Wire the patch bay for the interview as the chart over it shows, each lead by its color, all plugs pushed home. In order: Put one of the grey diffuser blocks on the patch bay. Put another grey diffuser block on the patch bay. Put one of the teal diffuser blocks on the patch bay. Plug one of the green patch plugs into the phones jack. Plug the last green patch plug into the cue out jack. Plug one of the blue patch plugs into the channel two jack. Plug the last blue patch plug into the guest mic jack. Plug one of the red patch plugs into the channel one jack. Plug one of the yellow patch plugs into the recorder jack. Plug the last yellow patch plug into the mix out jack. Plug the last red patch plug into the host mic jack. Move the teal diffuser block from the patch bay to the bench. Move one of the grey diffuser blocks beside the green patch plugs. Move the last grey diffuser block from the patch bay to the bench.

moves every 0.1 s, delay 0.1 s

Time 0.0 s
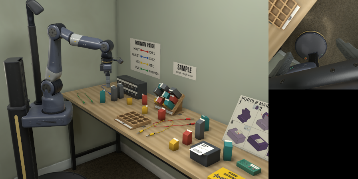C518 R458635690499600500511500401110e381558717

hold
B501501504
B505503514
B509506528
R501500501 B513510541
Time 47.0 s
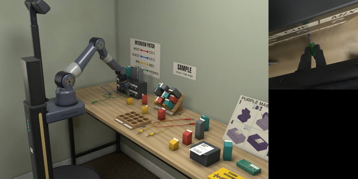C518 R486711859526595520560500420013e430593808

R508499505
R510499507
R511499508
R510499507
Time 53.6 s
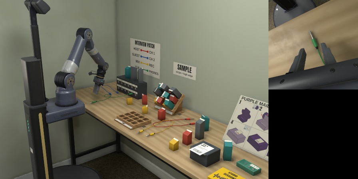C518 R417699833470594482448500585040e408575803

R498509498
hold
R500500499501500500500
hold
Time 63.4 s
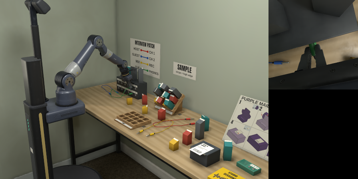C518 R490697862527594520560500420013e427588805

hold
hold
hold
hold
hold
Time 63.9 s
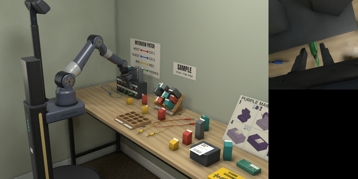C518 R490697862527594520560500420034e427588805

hold
R495486496500501500506
R491473495500502500500
R486474498501508500500
R483485503500515500500
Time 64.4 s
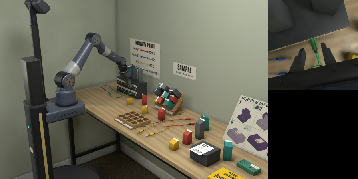C518 R487690861528594519557500418040e424584803

R482494506500519500500
R484501507500519500500
R485503508500519500500
R485504508500519500500
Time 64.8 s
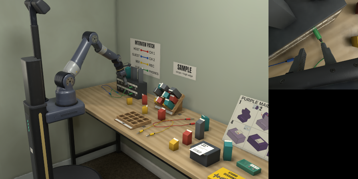C518 R480688864532594511533500405040e418582805

R484505508500519500500
R484505508500519500500
R484504508500519500500
R484504507500519501500
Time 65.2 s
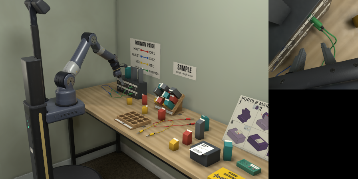C518 R473690868534594501504500400040e415584811

R485504507501518501500
R484505507501518500500
R484505508500519500500
R484504508500519500500
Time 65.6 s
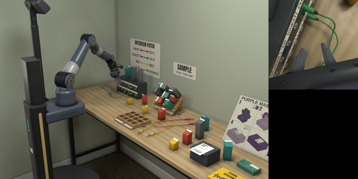C518 R467692871533594493479500402040e412588816

R484504507500519500500
R484504507500518500500
R484505508500518500500
R483504508500519500500
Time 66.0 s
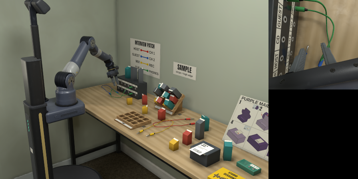C518 R459695876529594483449500414040e410593822

R483504508500519500500
R484504508500518500500
R484504507500519501500
R483504507500519501500
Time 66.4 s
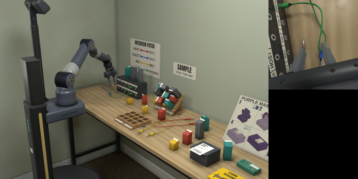C518 R452697880523594475426500433040e408599827

R483504508500518500500
R484505508500517500500
R488510505501513500500
R493514502501508500500
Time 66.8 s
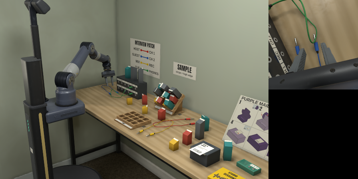C518 R445699884515594469411500455040e407605832

R497509501500504500500
R499502500
hold
hold
R501510498
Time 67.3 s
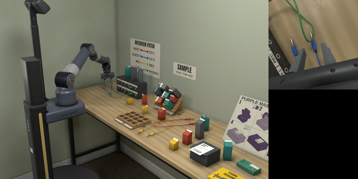C518 R444703884514594468408500460040e407608833

R501521498
R501527498
R501527498
R500522498
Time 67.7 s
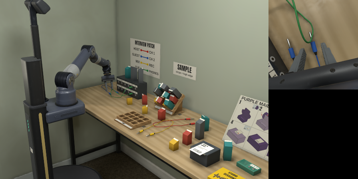C518 R444711884514594468408500460040e408613835

R500514499
R500506499
hold
R500500499
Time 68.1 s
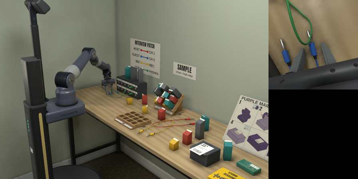C518 R444718884514594468408500460040e409617837

hold
R500500499501500500460
hold
R500500499
R500500499500500500500
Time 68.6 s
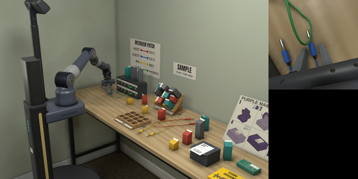C518 R444718884514594469408500460026e409617836

R501500499
hold
hold
hold
R496492509
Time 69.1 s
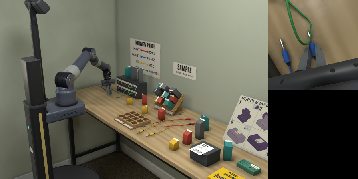C518 R444718884513594469408500460013e409617836

R492482518
R492465516500499500500
R498451507499498500500
R503445500498494499500
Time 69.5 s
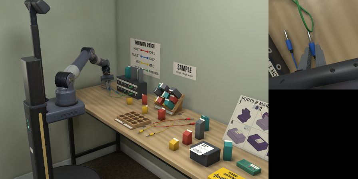C518 R442707890514594469409500459013e407617837

R507447498496490498500
R510451497495486497500
R513455496494484496500
R514459496494483495500
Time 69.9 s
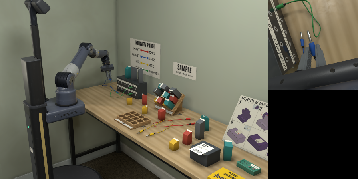C518 R445685890523591467417500444013e405607834

R514460496495482495500
R513462496495483495500
R514461497495483494500
R514461497496483494500
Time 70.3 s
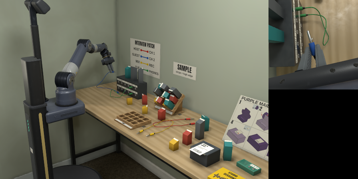C518 R451669889536587467433500426013e402599830

R514460497496483494500
R514461497497483494500
R514461498497482493500
R513460498497483493500
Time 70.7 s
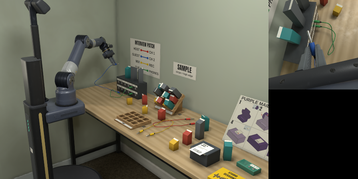C518 R458650888554581475458500409013e400591825

R513461499498483493500
R513461498499483493500
R513461498499483493500
R513460499499483492500
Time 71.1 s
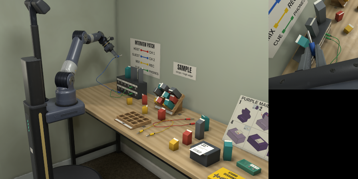C518 R464633888567574489483500401013e397581816

R513460499500483492500
R512458499501483493500
R511458499501483493500
R510454500501483493500
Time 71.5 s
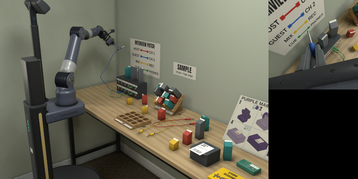C518 R469615888575565507510500400013e395573806

R509451500502483493500
R506445500503484493500
R503445500502486494500
R501449501502489496500
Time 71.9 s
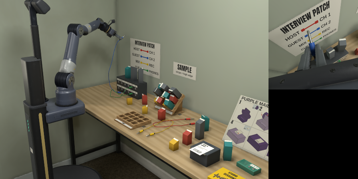C518 R473593889577557528534500406013e394567796

R500455501502491497500
R500465500501494497500
R501475498
R501482499
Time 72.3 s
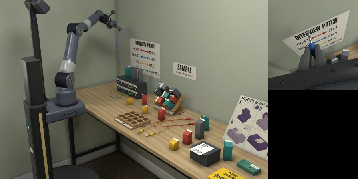C518 R473576890576553538545500411013e394565793

R500482499
R500480498
R499476499501499500500
R493473503502498498500
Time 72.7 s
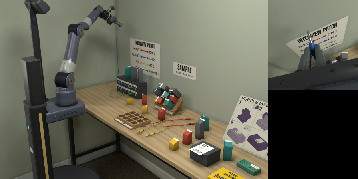C518 R473567890576553538545500411013e395567796

R485473507502497496500
R479481510503496495500
R478492512503496494500
R480496511503496495500
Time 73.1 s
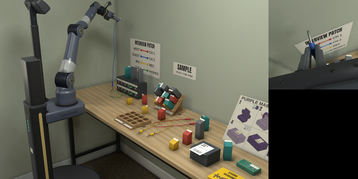C518 R466558894577547544549500413013e394567798

R484498508503497497500
R490498504502498498500
R493498503501498498500
R489498506502497497500
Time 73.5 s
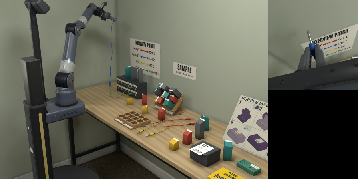C518 R460557898577542548553501415013e390566796

R482498509503496496500
R477497511504496495500
R477499512504496495500
R483512509503496496500
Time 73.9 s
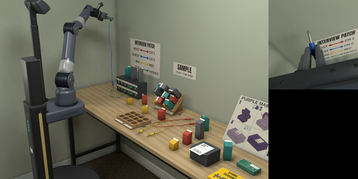C518 R452557903577534554558501418013e387564794

R488526504
R488536496499499502500
R483544490496499505500
R477544483494500508500
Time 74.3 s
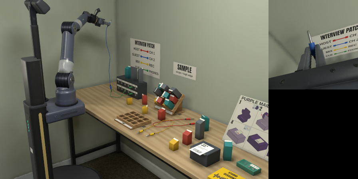C518 R446568905575533557560501420013e384562789

R472543479492500511500
R470544478491500512500
R471544478492500511500
R476546477492500511500
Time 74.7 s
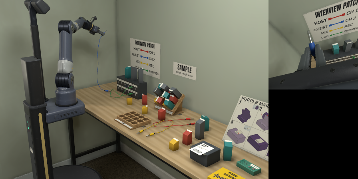C518 R433590896569551552560501420013e381559782

R481549475491500512500
R490549474491500511500
R497550473492500511500
R503549473493500510500
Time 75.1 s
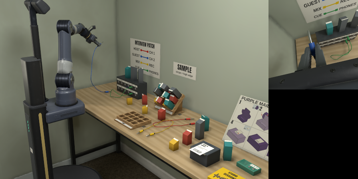C518 R426612885559567545560500420013e380558777

R506549473493500510500
R508549475492500510500
R510549477493500509500
R514549481494500509500
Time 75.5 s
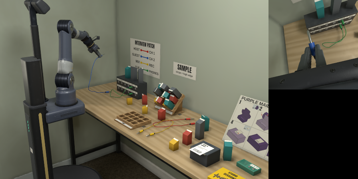C518 R428634874548580536560500420013e381558775

R518549485494500508500
R522548491494500507500
R526547496495500506500
R529545499496500505500
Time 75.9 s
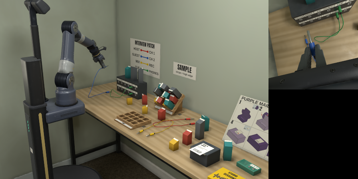C518 R437656869537588529560500420013e387560783

R530544501497500505500
R530544502497500505500
R530544501496500504500
R528543503497500503500
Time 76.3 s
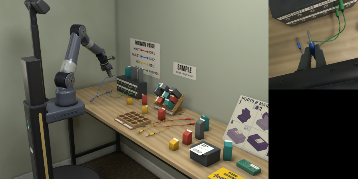C518 R450677870530592523560501420013e399568797

R526543504498500503500
R522542507499500502500
R518539508
R514533508500500500500
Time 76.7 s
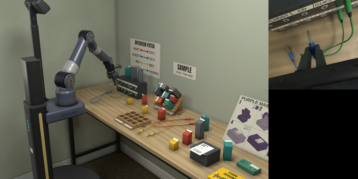C518 R461696873526594520560500420013e411580809

R510525506
R505513503
hold
hold
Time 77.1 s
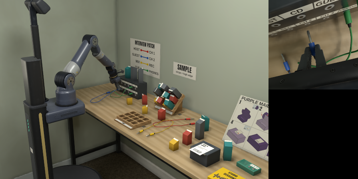C518 R465705875526594520560500420013e416589815

hold
R502509501
R505518503
R509515505
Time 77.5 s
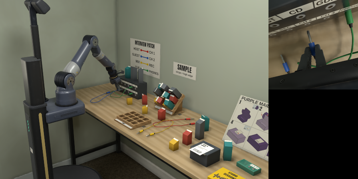C518 R465707876526594520560500420013e417590816

R511507507500500500500
R510502507
R508500505
R504499502
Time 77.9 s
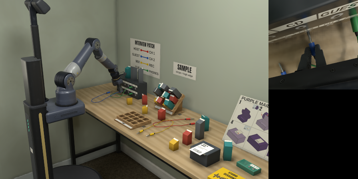C518 R470711879526595520560500420013e420596818

hold
hold
R504499502
R508499505
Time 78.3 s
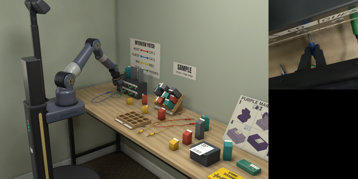C518 R471711880526594520560500420013e420596819

R511499507
R512499508
R511499507
R511499507
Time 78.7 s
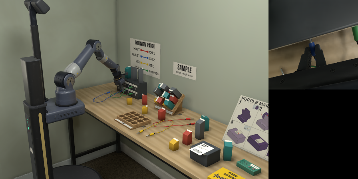C518 R473711881525595519560500420013e422599820

R507499505
hold
R501499500
R498499498
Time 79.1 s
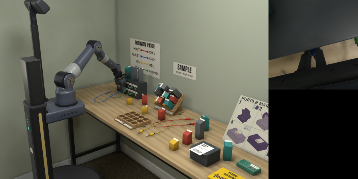C518 R475711883525595519560500420013e423600820

hold
hold
R498499498500500500521
hold
